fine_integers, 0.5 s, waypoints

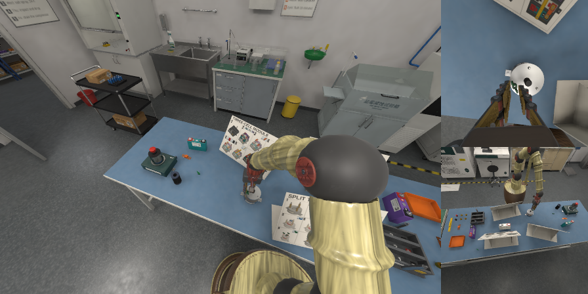R 461 139 120, 1 0 -100, 5 -100 0, 19. Base. Camera 53 211 922, 65 15 -75, 22 -97 0
46092,13897,11964,31369,760,126,1898,0,0,0

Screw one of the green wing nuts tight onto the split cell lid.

46071,13855,12004,25876,17795,19,1900,-2,12,1
